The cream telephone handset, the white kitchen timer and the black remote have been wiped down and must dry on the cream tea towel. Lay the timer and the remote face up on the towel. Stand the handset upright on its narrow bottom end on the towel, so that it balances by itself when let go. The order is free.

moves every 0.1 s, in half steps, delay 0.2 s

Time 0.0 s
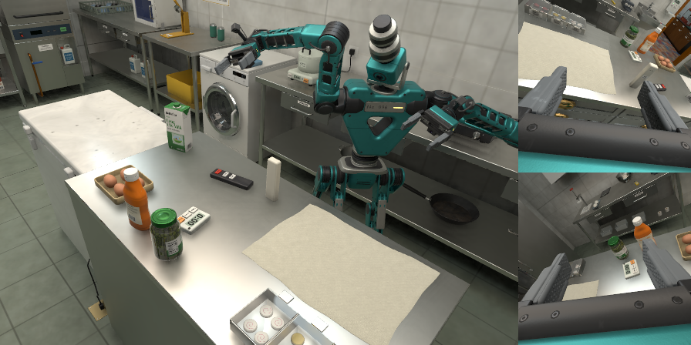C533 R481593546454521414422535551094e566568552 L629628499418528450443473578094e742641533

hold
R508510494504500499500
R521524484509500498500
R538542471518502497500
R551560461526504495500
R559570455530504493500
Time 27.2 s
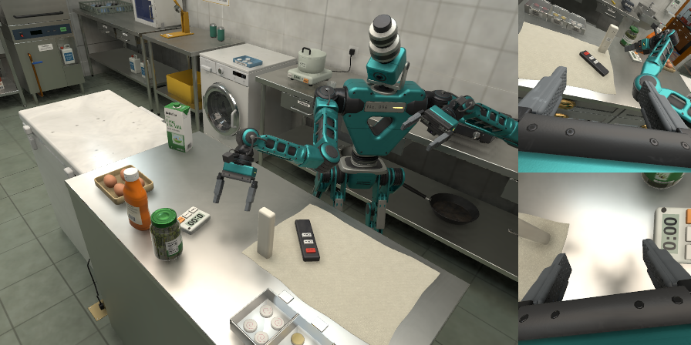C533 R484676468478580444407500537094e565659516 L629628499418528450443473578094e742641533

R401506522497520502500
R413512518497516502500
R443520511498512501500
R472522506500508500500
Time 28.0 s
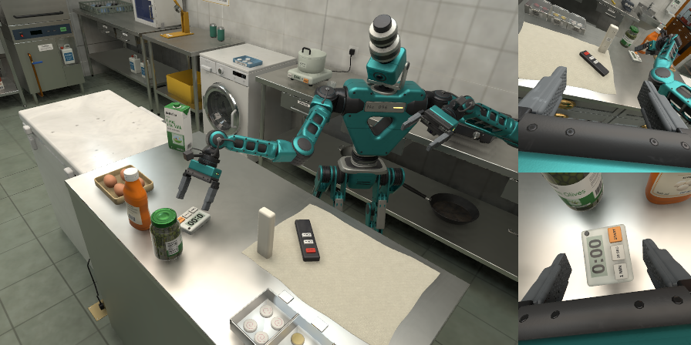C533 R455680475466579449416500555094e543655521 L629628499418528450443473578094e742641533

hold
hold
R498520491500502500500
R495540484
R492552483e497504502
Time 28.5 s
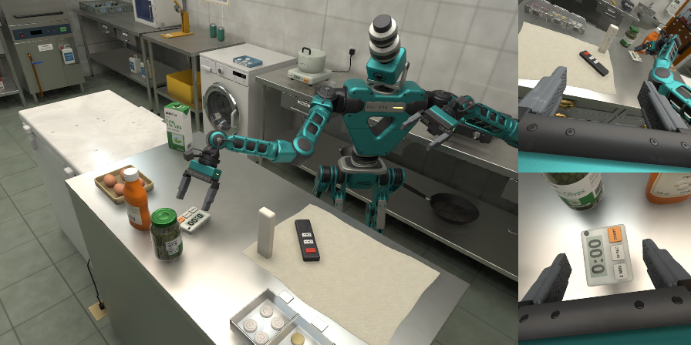C533 R456681475466579449416500555094e543655521 L629628499418528450443473578094e742641533

R492552486e497504502
R496538488
R496526495
R497514500
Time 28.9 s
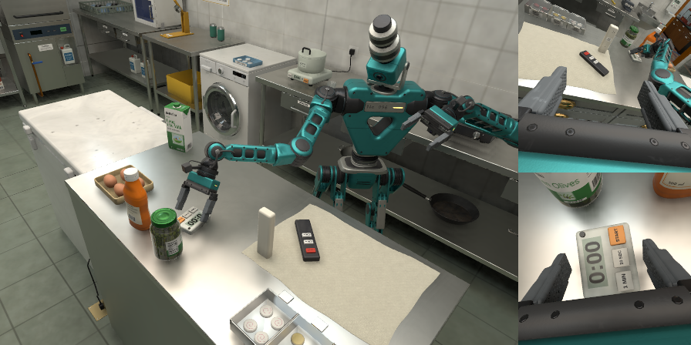C533 R454691472466579449417500556094e542657521 L629628499418528450443473578094e742642533

hold
hold
R500498500498500501460
R500498500498500501460
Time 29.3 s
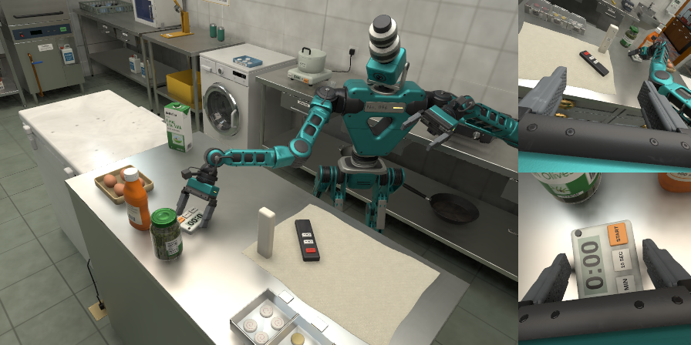C533 R454694471466579449417500556094e542658522 L629628499418528450443473578094e742642533

R502500499500500500460
R502500499500500500460
R500500500500500500460
R500500500500500500490
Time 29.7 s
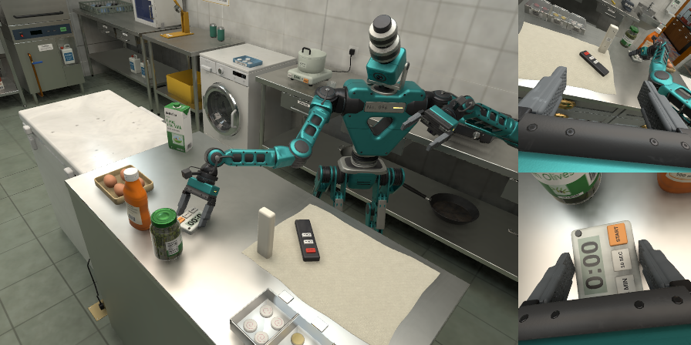C533 R454694471466579449417500556080e542658522 L629628499418528450443473578094e742642533

R500500500500500500490
R500500500500500500490
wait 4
R499478498
R499454498
R498448501
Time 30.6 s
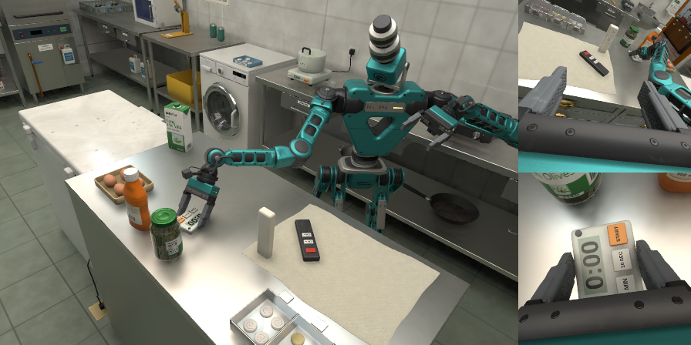C533 R454694471466579449417500556079e542658522 L629628499418528450443473578094e742642533

R500458503
R500476500
R500490500
hold
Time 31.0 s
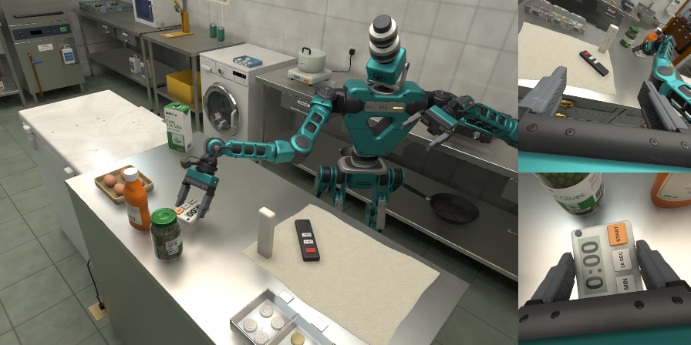C533 R453684471465579449417500556079e542654521 L629628499418528450443473578094e742642533

hold
hold
Re504478492
Re511452484
Re511442484
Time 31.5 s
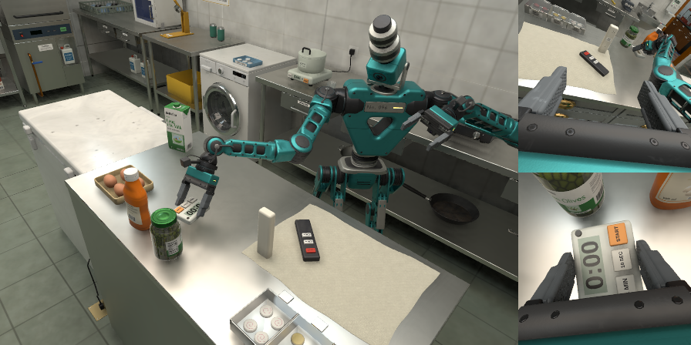C533 R454684471466579449417500556079e542653521 L629628499418528450443473578094e742642533

Re509440488
Re504434492
Re498438497
Re492440503
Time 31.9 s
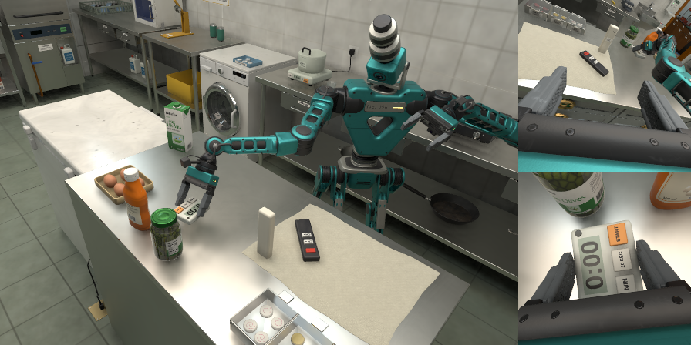C533 R453684471466578448417500556079e544638517 L629628499418528450443473578094e742642533

Re490440507
Re487442513
Re481440517
Re480448520
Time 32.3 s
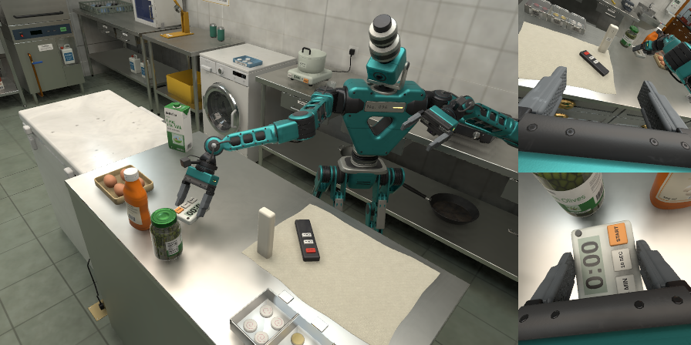C533 R453684471466579449417500556079e542628518 L629628499418528450443473578094e742642533

R515486503500496500500e497452512
R536474508500490500500e522452503
R568468511500484500500e546442498
R594472514500480500500e564434499
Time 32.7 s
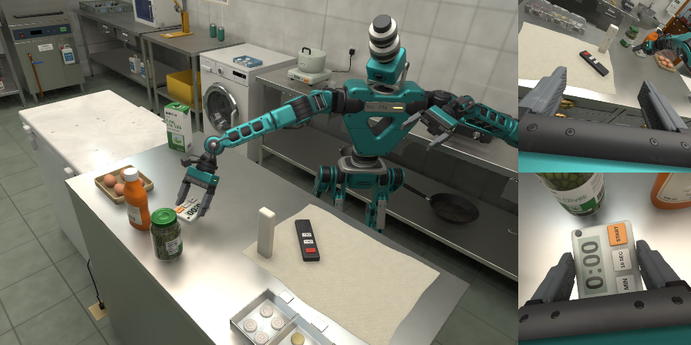C533 R455683471466579448416500555079e540616522 L629628499418528450443473578094e742641533

R609480517502478499500
R612488518502476499500
R613496517500476500500
R614500514500476500500
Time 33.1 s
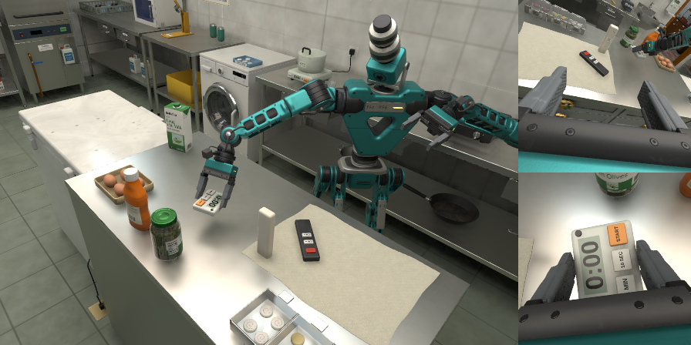C533 R473677474473579444409500542079e553603521 L629628499418528450443473578094e742641533

R614500508500476497500e567466512
R614500501500476497500e564470514
R614500491500476500500e567480512
R614498481500476500500
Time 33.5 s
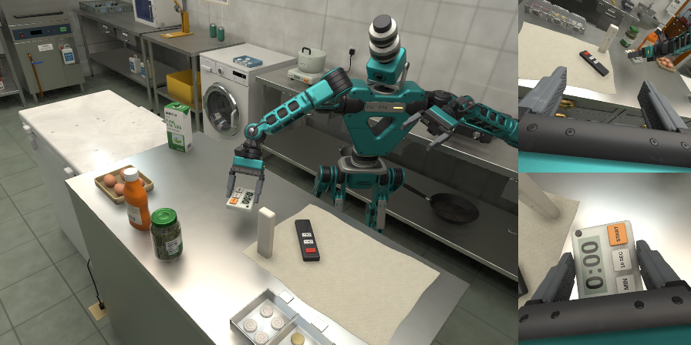C533 R498677477484579440403500525079e568594523 L629628499418528450443473578094e742641533

R611498471502476499500
R608500460502476499500e558500511
R604500451499476498500e541494514
R599498445499476498500e536500510
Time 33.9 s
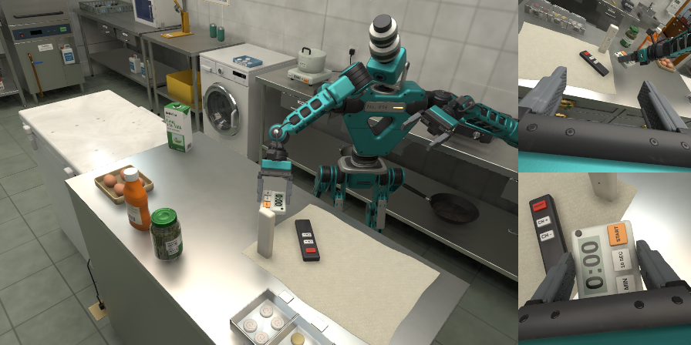C533 R523676473495579439400500508079e584592525 L629628499418528450443473578094e742641533

R594498438500476500500e534510502
R592500432500476500500e528516497
R585500427500476500500
R580498424500476500500
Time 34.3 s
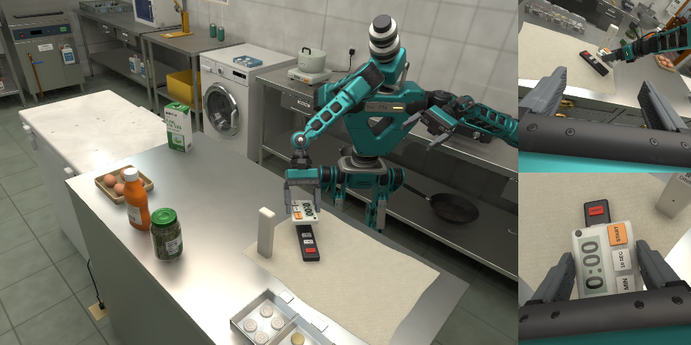C533 R545676460507579439401500489079e593592527 L629628499418528450443473578094e742641533

R575498417499480498500
R571498415499484498500
R567498413500490500500
R563500411498496501500
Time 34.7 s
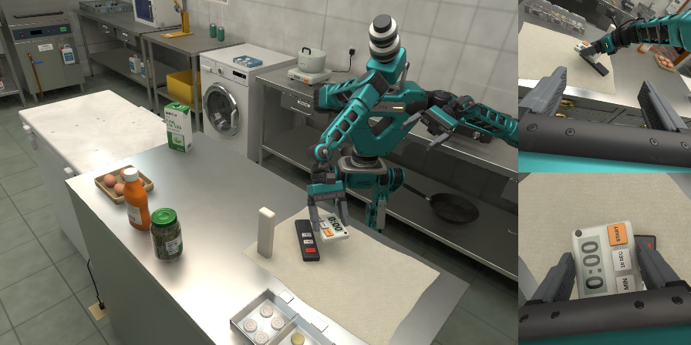C533 R563677443517579441404500472079e596598524 L629628499418528450443473578094e742641533

R562508413
R558518415
R548534428
R536548445
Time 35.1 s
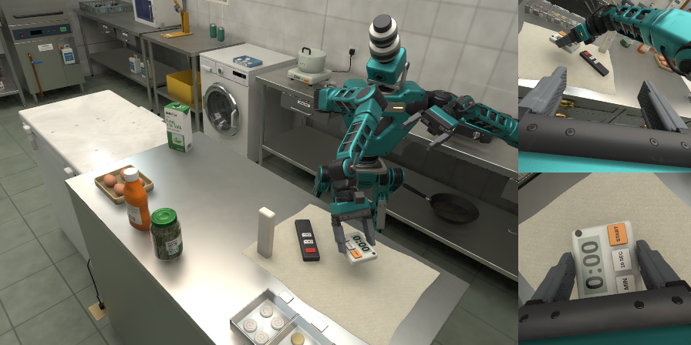C533 R577677423520579442405500468079e595610518 L629628499418528450443473578094e742641533

R522554466
R508552484
R500540493
R496528498
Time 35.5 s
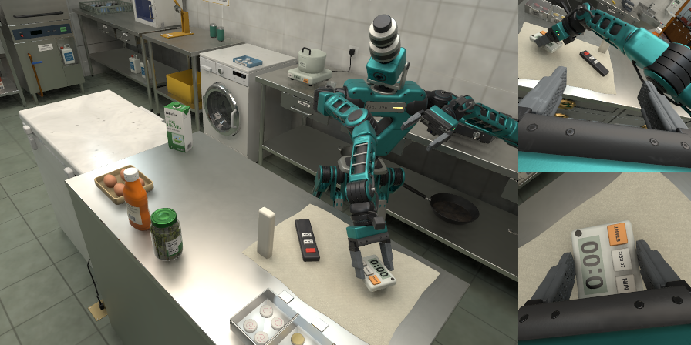C533 R586687411520579442405500468079e590627513 L629628499418528450443473578094e742641533

R497514500
R500506500
hold
hold
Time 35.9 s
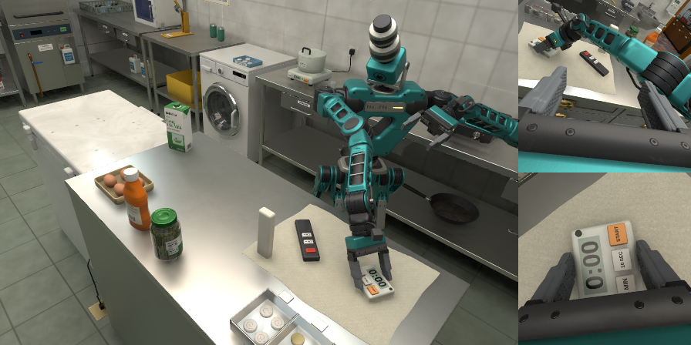C533 R586694410520579442405500468079e588632512 L629628499418528450443473578094e742641533

R498498501500500500515
hold
hold
hold
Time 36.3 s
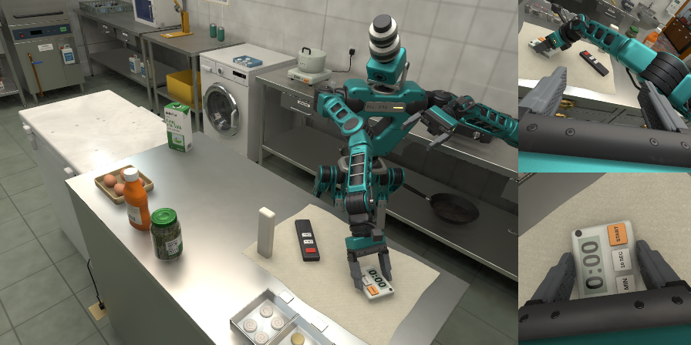C533 R586694410520579442405500468079e588632512 L629628499418528450443473578094e742641533

hold
R500484503
R498460507
R497430512
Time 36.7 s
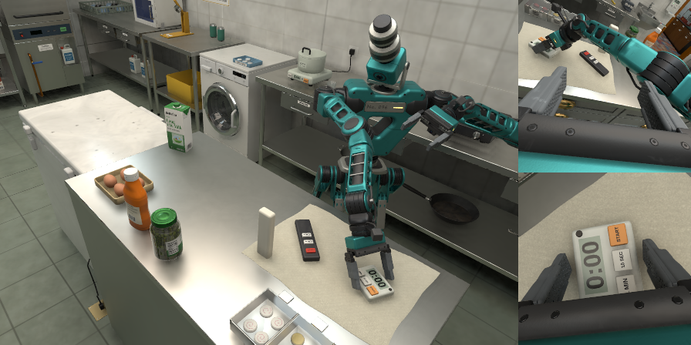C533 R586694410520579442405500468094e588632512 L629628499418528450443473578094e742641533

R495408514
R496396511
R496396508
R499406506
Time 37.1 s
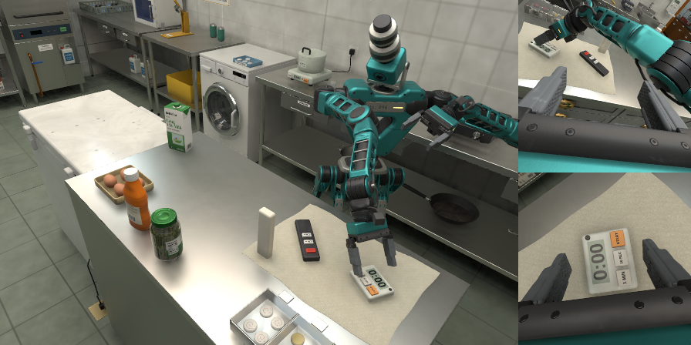C533 R585680412520578441405500468094e592621515 L629628499418528450443473578094e742641533

R500420503
R500442500
R499464498
R499482498
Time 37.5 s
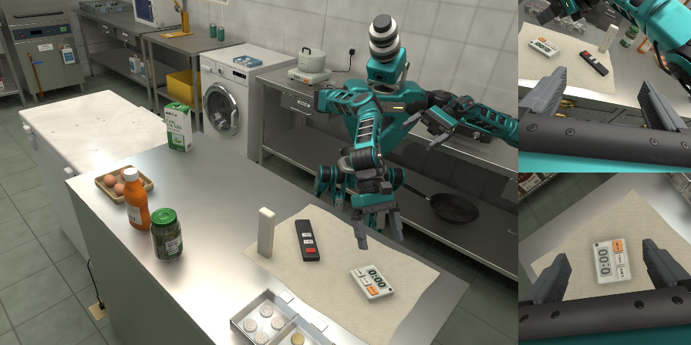C533 R585659414520579441405500468094e592612517 L629628499418528450443473578094e742641533

R500494500
hold
R500500500
hold
